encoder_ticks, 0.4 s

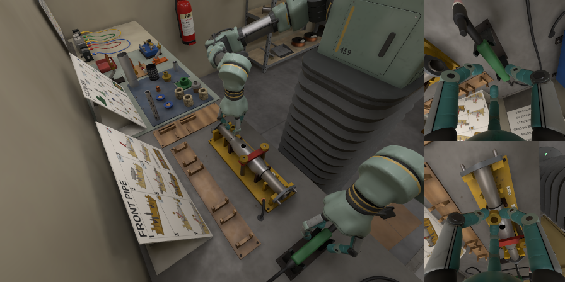R joints 62 36 -66 115 120 -133 -9, 446 -167 132, 0 -1 -100, -65 76 -1, 21, tips 0 -19 146, 16 9 146, -16 9 146. L joints 86 55 -99 118 92 -87 3, 496 257 144, 27 0 -96, 1 100 0, 46, tips 0 31 147, 27 -16 146, -27 -16 147. Torso joints 485. Base. Camera 764 255 687, -30 -57 -76, -84 53 -7
2756,2454,1291,3358,3415,532,1945,21,0,-19,146,16,9,146,-16,9,146,3024,2675,922,3396,3095,1060,2080,46,0,31,147,27,-16,146,-27,-16,147,485,0,0,2048

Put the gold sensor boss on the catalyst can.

2768,2352,1257,3322,3398,527,1965,7,0,-10,142,4,2,140,-5,4,141,3024,2674,922,3398,3095,1059,2083,47,0,31,147,28,-16,147,-27,-16,147,485,0,0,2048
